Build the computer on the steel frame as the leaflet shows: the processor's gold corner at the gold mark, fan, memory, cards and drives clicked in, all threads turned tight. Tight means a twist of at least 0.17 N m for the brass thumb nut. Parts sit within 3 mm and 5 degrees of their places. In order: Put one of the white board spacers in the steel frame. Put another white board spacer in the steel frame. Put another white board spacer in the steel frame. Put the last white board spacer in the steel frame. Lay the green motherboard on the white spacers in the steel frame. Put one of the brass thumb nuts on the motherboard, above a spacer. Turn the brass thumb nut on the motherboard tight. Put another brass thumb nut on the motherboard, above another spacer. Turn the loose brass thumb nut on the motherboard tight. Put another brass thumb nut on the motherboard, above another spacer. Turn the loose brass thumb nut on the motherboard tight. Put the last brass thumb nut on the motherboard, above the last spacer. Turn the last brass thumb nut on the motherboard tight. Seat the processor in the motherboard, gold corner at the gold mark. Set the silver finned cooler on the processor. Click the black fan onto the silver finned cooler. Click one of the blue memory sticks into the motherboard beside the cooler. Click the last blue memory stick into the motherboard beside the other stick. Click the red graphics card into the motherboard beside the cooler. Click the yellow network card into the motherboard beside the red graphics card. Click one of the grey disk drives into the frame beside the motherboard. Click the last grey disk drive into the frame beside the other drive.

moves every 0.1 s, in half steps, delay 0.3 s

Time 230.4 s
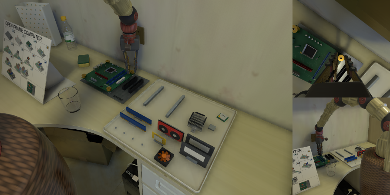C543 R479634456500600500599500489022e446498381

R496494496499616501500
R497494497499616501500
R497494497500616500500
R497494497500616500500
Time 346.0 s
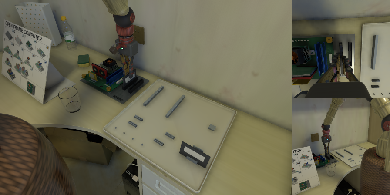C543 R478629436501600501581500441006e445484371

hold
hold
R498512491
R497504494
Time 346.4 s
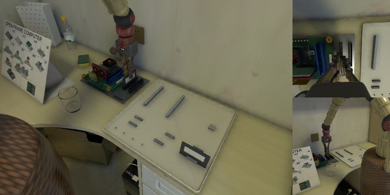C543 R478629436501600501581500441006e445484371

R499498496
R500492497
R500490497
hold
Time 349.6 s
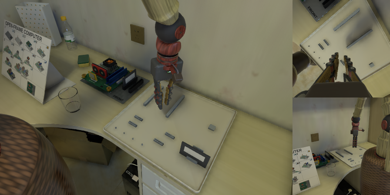C543 R518615367500600501590500543019e465462329

R557498399499460499500
R552498409499466499500
R546500420499474499500
R536510438497482497500
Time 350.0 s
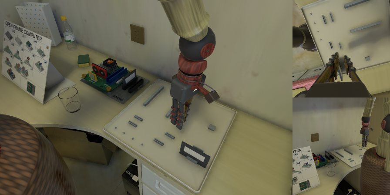C543 R529615347499600501574500567019e471463320

R523520454497486497500
R513526475499490499500
R503524489
R500514497
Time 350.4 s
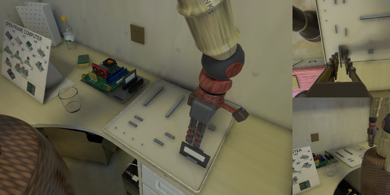C543 R539618331500600501560499580019e478466311

hold
R497496500
hold
hold
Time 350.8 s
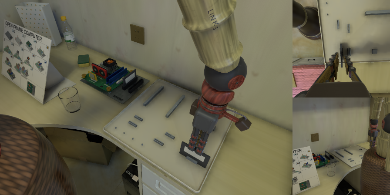C543 R540621330500600500559500581019e480468311

hold
hold
R497496500
hold
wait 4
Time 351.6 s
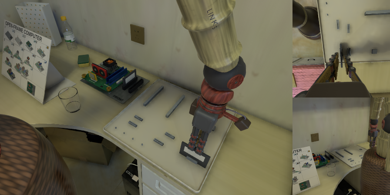C543 R540621330500600500559500581019e480468311

hold
R497508500
R497520500
R497530500
R500528500
R499522499
R496516498500500500481
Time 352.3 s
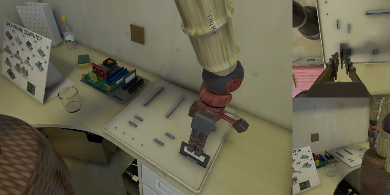C543 R540625330500600500559500581019e481471312

R496508498
hold
R499498499
hold
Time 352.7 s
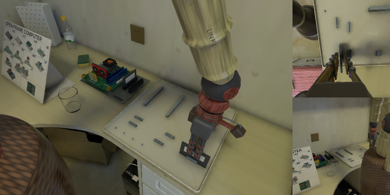C543 R540630330500600500559500581019e483474312

hold
hold
hold
R499476499
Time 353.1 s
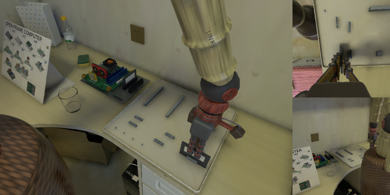C543 R540630330500600500559500581007e483474312

R497454503
R486436521500508500500
R472438544499516499500
R457454574499526499500
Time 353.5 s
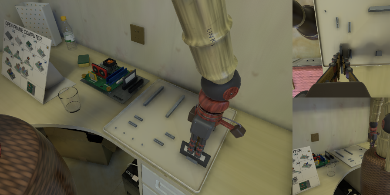C543 R540626330500600500559500581006e482471312

R446478598499536499500
R441492610500544500500
R439494612500550500500
R439492612500554500500
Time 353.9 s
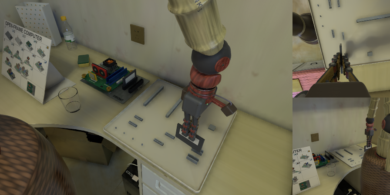C543 R532617345501600499572500569006e473465319

R440492609499556499500
R440492609499560499500
R438492610500562500500
R440492612500562500500
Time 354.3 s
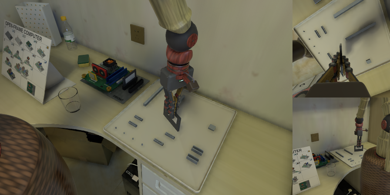C543 R520617368501600497593500538006e466465332

R440494612500560500500
R439494612500558500500
R438492610500556500500
R440492609500552500500
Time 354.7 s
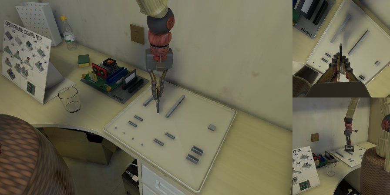C543 R507616392501600495600499495006e459467345

R443492606501546501500
R449494595501538501500
R455496581501532501500
R466508564501524501500
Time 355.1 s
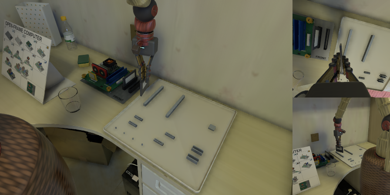C543 R495615415499600494591499459006e453472357

R474520545501516501500
R485528525501510501500
R495526510
R500514500
